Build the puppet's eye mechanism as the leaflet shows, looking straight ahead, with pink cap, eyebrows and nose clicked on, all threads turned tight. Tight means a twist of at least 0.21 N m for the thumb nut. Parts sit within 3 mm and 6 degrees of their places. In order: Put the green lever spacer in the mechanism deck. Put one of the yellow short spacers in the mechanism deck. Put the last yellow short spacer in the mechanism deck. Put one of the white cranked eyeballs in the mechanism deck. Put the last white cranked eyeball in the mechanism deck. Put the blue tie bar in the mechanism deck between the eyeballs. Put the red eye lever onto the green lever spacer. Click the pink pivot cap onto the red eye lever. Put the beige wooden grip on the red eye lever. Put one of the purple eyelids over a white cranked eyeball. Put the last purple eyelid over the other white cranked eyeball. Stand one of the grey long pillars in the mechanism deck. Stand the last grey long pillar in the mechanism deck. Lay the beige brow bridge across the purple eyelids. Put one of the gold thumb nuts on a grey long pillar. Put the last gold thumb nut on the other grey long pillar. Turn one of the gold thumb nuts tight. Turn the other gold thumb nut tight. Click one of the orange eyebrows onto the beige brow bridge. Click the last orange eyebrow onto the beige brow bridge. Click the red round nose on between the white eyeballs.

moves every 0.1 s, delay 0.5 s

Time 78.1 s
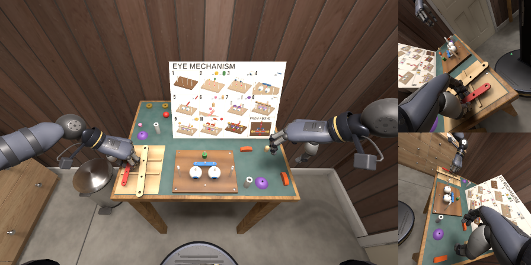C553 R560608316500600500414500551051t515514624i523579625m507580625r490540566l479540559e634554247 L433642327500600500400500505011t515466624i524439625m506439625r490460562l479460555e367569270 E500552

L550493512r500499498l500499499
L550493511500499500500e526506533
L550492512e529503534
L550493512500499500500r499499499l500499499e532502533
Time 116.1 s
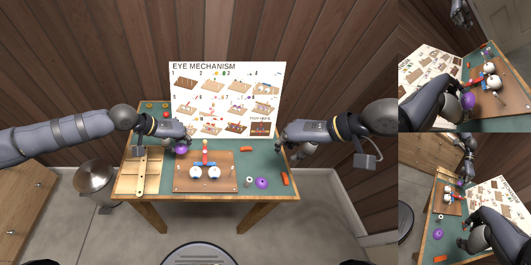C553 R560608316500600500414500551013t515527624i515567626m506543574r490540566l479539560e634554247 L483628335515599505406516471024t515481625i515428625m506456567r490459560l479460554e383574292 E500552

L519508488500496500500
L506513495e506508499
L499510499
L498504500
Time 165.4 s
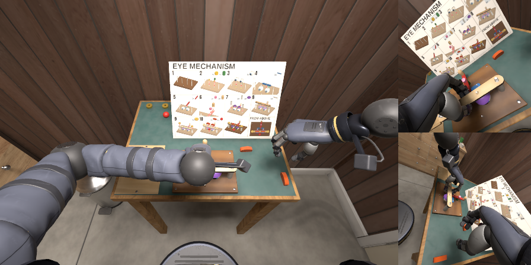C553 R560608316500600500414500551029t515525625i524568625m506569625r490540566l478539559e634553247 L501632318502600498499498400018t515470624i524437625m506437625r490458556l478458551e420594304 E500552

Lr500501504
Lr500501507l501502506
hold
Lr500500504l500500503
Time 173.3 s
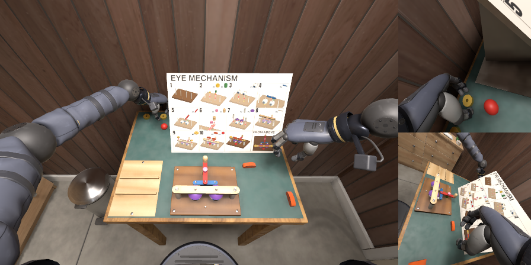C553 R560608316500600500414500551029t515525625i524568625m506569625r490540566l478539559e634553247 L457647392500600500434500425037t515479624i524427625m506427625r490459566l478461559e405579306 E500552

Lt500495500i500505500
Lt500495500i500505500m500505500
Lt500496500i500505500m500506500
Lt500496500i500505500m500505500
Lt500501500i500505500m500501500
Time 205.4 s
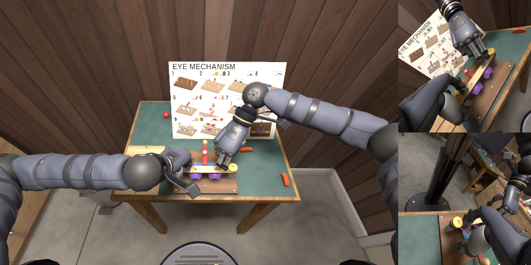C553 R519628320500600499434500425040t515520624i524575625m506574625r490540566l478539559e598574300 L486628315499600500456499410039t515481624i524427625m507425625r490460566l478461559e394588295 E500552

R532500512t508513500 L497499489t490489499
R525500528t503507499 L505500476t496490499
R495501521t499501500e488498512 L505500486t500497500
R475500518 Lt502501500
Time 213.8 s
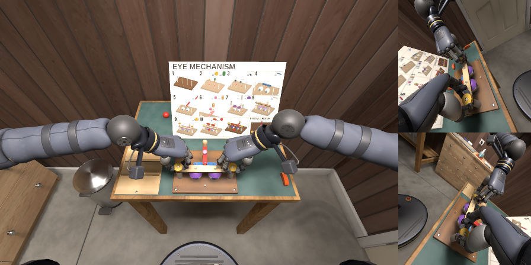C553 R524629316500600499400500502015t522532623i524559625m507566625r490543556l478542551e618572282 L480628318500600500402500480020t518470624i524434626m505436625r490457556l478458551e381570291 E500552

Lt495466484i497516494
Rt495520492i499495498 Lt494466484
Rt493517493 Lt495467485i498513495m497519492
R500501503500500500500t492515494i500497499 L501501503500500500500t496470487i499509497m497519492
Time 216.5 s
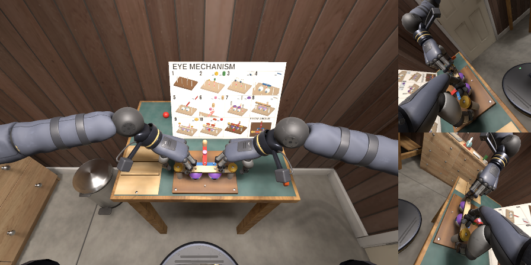C553 R524629315499600499402499519046t515515624i523578625m507576625r490540562l479539556e620572279 L480628316501600499401501511045t514483624i523424625m507424625r490459563l478460556e383570294 E500552

Rr500500502l500500501 Lr500501501l501501501
R501496502501496499500i501500500 L500496502500496501500
R503489506501489499500 L499490505500490501500
R503488507501477500500 L499489505501479501500
R501493504500464500500 L500494502501468501500
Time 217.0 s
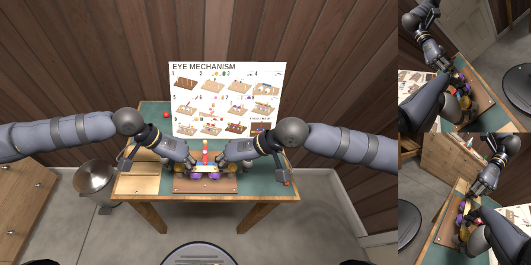C553 R524629314499600499402499519044t515517625i523576626m506576625r490540565l479539559e620572279 L480628316501600499401501511043t515482625i524424626m507424625r490459565l478460559e383570294 E500552

R499498501500456500500 L500498499500461500500
R499500501500454500500 L500500499500458500500
R499500501500456500500 L500500500500460500500
R500501501500459500500e472501526 L501501501500464500500
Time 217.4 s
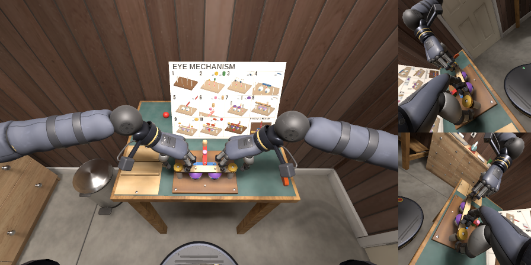C553 R525626316500600500400500508044t515517625i524576626m506576625r490540566l478539560e619571280 L480626317500600499400500500043t515482625i524424626m507424625r490460566l479461559e382569294 E500552

R500505500500470500500 L501505501500473500500
R500510500500483500500 L501509500501485500500
R500510499500493500500 L500509499501494500500
L500505499
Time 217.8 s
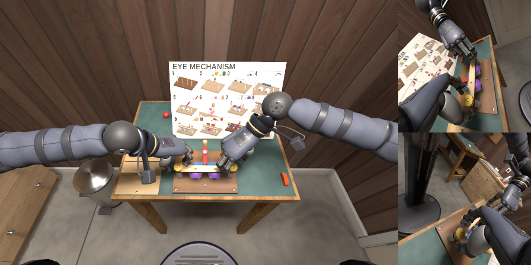C553 R525625317500600500419500441044t515517625i524576626m506576625r490540566l478539560e608573293 L480625317499600499420499441043t515482625i524424626m507424625r490460566l479461559e381573290 E500552

R500501500
hold
R500500500
hold
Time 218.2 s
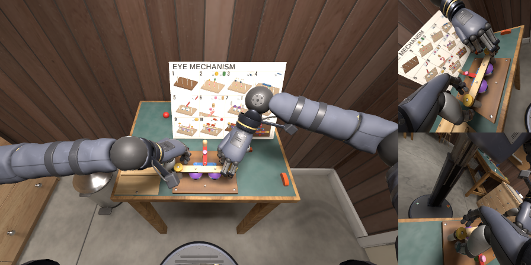C553 R525628317500600499441499419044t515517625i524576626m506576625r490540566l478539560e602574298 L480628317500600500438500421043t515482625i524424626m507424625r490460566l479461559e384579290 E500552

hold
L500500501
R499499501
hold
R500500500
hold
Rt500506500i499494500m500496501 Lt500494500i500506500m500505500
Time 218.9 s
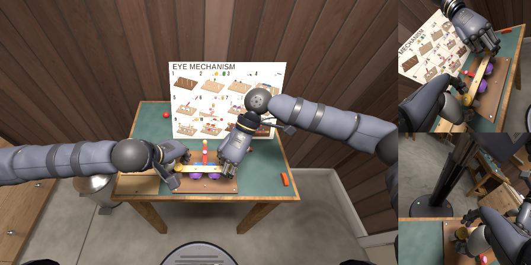C553 R525629317500600500441500419044t515517625i524576626m506576625r490540566l478539560e602574298 L480628317500600500438500421043t515482625i524424626m507424625r490460566l479461559e384580290 E500552

R500500500500499500500t500513500i499487500m500489501 L500500500500499500500t500487500i500513500m500512500
R500500500500498500500i500487500m500488500 Lt500487500i500513500m500512500
Rt500505500i500493500m500494500 Lt501492498i499504499m500504499
Ri500497499m500499499 Lt503475490i498512495m499510495r500500498l500499498
Rt502523492i498487496m499490496r500500498l501500499 Lt505458478i496521491m499519490r500500497l500500497
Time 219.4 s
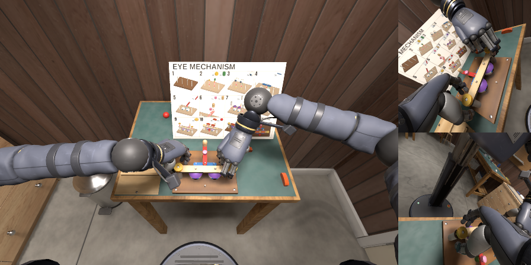C553 R525628317500600500441500419044t515517625i524576626m506576625r490540566l478539560e602574298 L480628318500600500438500421043t515482625i524424626m507424625r490460566l479461559e384580290 E500552

Rt505541481i497478492m499481491r500500497l501500497 L500499500t507452472i496526489m499523488
Rt507548473i496474488m499477488 Lt507453472i496527489m499523488r500500497l501500498
R500499500500501500500t507545475i495475489m499478489r500500497l501500497 L500499500500501500500t506455474i497526489m497523489r500500497l501499498
R500499499500507500500t506543477i493476490r500500497 L501499499500507500500t505453473l501499498
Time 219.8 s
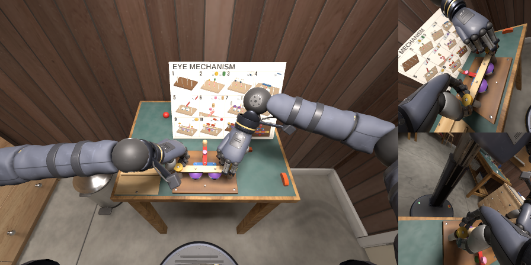C553 R524628317500600500442500418024t515527625i524565626m506566626r490540566l478539560e601574298 L480628318500600500439500421024t515473625i524434626m507434626r490460566l479461559e384580290 E500552

R501499499500513500500t505539481i493478492m497481492l500500498 L501499499500513500500t505454474i495525490r500500497l500500498
R498499500501516500500t506534485i498480493m500483493r500500497l500500498 L501499500500516500500t504458478i493522492m498520491l500500498
R498499500500517500500t507529488i497484494m500485494l500500498 L500499501500517499500t503463481i493519493m499517492r499500497l500500498
R498499500500517500500t508523493i497487496m500488496r500501497l500501498 L500499501500517499500t502467485i494516495m501515494l500499498
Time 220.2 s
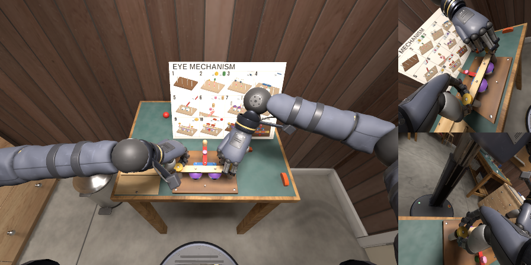C553 R525629317500600500442500418020t515530624i527563626m508565625r490540563l479539557e601574298 L480629318500600500439500421021t516471624i524435625m510435624r491460563l479461556e384580290 E500552

R499499501500516500500t509518495i497491497m500491497l500501498e511496492 L500499501500516500500t500470487i495515494m502513494r500499498
R499499501501510501500t511515496i497493498m500492497r500501498 L500499501500510500500t498471488i496515494m502512495l500499499
Rt511513497i497495498m499493498l500501499 Lt495473489i496516494m501511495r500499499
Rt512515496i497493498m499492497r499501499l500501499 Lt495471488i497517494m501512495r499499499l500499499
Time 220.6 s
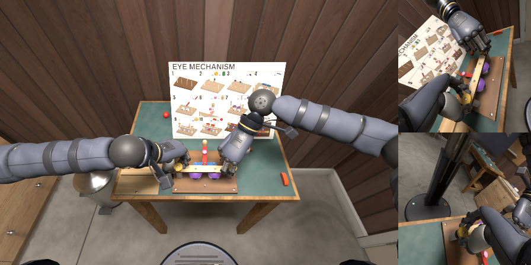C553 R525629317500600500428500430020t511529624i525563626m506565625r490540560l479539554e606574294 L480629317499600500425499433019t517470624i527436625m504436624r491460559l479460553e381576290 E500552

R499500502500501500500t512523493i497489496m499489495l500501499 Lt496466485i497518494m500515493
Rt512528490i497486495m500486494r499502499 Lt497463482i497520493m500517492r500498499
Rt512531488i497484494m500485494 Lt497461480i496521492m500518491
R499499501500503500500t512534486i496483494m499484493 L499499501500502500500t496462481i496520492
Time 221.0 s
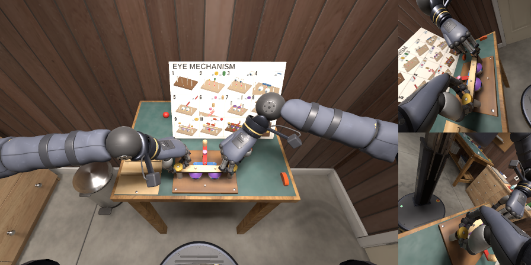C553 R525628317500600500418500443021t510528624i525562626m506566626r490541557l479540552e609573292 L480628318500600500415500447020t520470624i525435625m505436624r490459557l479459552e380573290 E500552

R499499501500509500500t513534486 L499499501500508500500m501518492e500490503
R499499501500514500500 L499500501500513501500t496463482i497519493
R499499501501517500500t513532487 L499499501500516500500
R499500501501518500500t513531488i497484494m500485494 L499499501500516500500t494463482m499517492
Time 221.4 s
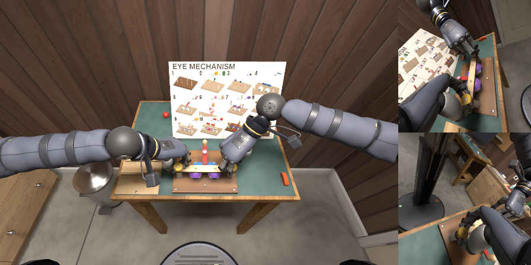C553 R525628317500600500418500443021t511528624i525563626m506565625r490542556l478541551e609573292 L480628318500600500415500448020t519470624i525436625m505435625r490458556l478458551e380574290 E500552

R499499502500518500500t514529489m500486494 L499499501500510500500t492464483i497517493
R499499503500516500500t505527490i498487495 L499499501t490465484i497517494m499516493
R499499505501510500500t496519493i498489496m500485494 Lt490466484
Rt490508497i499493497m500489496
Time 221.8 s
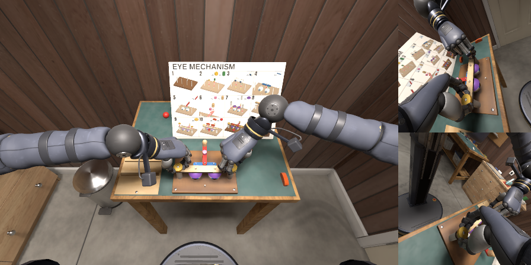C553 R525629317500600499412500452021t511529624i524563626m505565625r489543556l478541551e610573290 L480629318500600500410499456019t520470624i524436625m506435625r490457556l478458551e380571291 E500552

Rt490504499i499493498m500490496 Lt495468485
Rt490501500i499494498m500491497 Lt496469487i496517494
Rt489498502i499496499m500493498 Lt495470487m501516493
R500501501500500500500t489493503i500499500m500495499 Lt495471488m501515493
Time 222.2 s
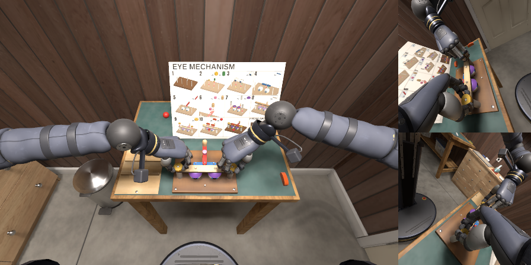C553 R524629316500600499403500475000t528547618i523557624m505563625r489543556l478541551e615573286 L480628318500600500405500469020t516470624i525435625m505435625r490457556l478458551e381569292 E500552

hold
R501501503t490496502i500497499m500494498 Lt496470487
hold
hold
R500500501500500500500
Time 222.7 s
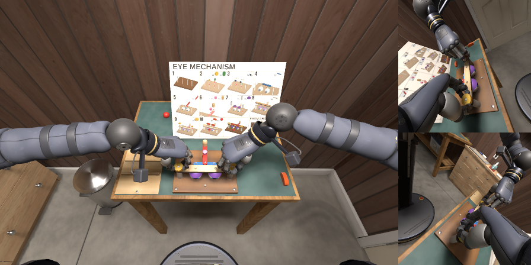C553 R524629316500600499403500477000t528547619i523557624m506563625r489543556l478541551e615573286 L480628318500600500405500469020t515470624i524435625m505435625r490457556l478458551e381569292 E500552

hold
R501501502t491498501
hold
Lt497472488i497516494m500514493
Rt492496501i500501500m500498499r500500501l500500501 Lt497486496i499508498m500507498
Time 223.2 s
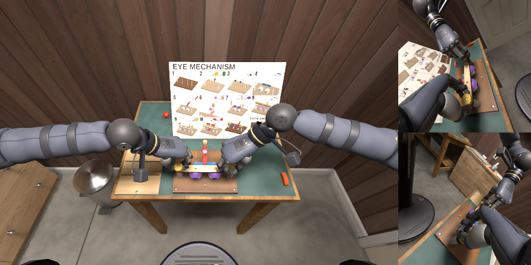C553 R524628315500600499403500477000t526544621i523556624m506561625r489543556l478541551e615573286 L480628318500600500405500469020t514470624i524435625m506435625r490457556l478458551e381569292 E500552

Rt492487502i500509501m500506500r500500503l500500503 Lt500501500i500499500m500500501
Rt491477503i502517501m500514500r500498507l501498507 Lt500502500i500498500m500498500
Rt491475504i500518501m500515501r500498508l501498504 Lt500502500i500497500m500497500
Rt490473504l500499502 Lt499503500i500497500m500497499
Rt489471503r500499503l500500502 Lt500509500i500493500m500492500r500501502l500501502
Rt487469502i500501500 Lt500509500i499492499m501490499r500501504l500501503
Rt486467501 Li499495500m501493500r500503505l501503504
